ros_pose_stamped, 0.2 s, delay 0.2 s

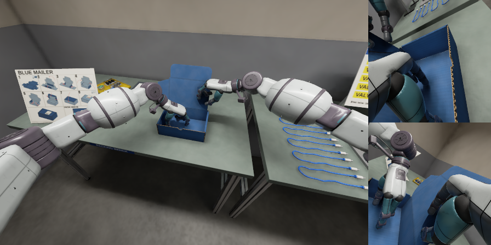R 822 -106 149, 22 41 -88, 42 78 47, 17, tips 21 32 153, 23 85 154, 9 54 93. L 757 34 22, 1 0 -100, -18 98 0, 52, tips 21 -8 153, 21 -107 154, 9 -54 91. Base. Camera 200 0 584, 72 0 -70, 0 -100 0
right_pose: {position: {x: 0.8224, y: -0.1064, z: 0.1486}, orientation: {x: 0.239, y: 0.941, z: 0.234, w: 0.058}}
right_gripper: {position: 0.0174}
right_thumb: {thumb_x: 0.0213, thumb_y: 0.0316, thumb_z: 0.1531}
right_index: {index_x: 0.0227, index_y: 0.0846, index_z: 0.1544}
right_middle: {middle_x: 0.0087, middle_y: 0.0542, middle_z: 0.0930}
left_pose: {position: {x: 0.7569, y: 0.0344, z: 0.0223}, orientation: {x: -0.088, y: 0.996, z: 0.000, w: 0.005}}
left_gripper: {position: 0.0520}
left_thumb: {thumb_x: 0.0214, thumb_y: -0.0079, thumb_z: 0.1530}
left_index: {index_x: 0.0210, index_y: -0.1066, index_z: 0.1541}
left_middle: {middle_x: 0.0085, middle_y: -0.0541, middle_z: 0.0911}
base: {forward: 0.0000, left: 0.0000, turn_left: 0.000}

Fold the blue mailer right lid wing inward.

right_pose: {position: {x: 0.8052, y: -0.1012, z: 0.1481}, orientation: {x: 0.244, y: 0.943, z: 0.219, w: 0.054}}
right_gripper: {position: 0.0322}
right_thumb: {thumb_x: 0.0213, thumb_y: 0.0212, thumb_z: 0.1531}
right_index: {index_x: 0.0209, index_y: 0.0987, index_z: 0.1549}
right_middle: {middle_x: 0.0086, middle_y: 0.0543, middle_z: 0.0932}
left_pose: {position: {x: 0.7563, y: 0.0358, z: 0.0073}, orientation: {x: -0.088, y: 0.996, z: 0.014, w: 0.001}}
left_gripper: {position: 0.0514}
left_thumb: {thumb_x: 0.0214, thumb_y: -0.0088, thumb_z: 0.1531}
left_index: {index_x: 0.0219, index_y: -0.1071, index_z: 0.1545}
left_middle: {middle_x: 0.0086, middle_y: -0.0540, middle_z: 0.0906}
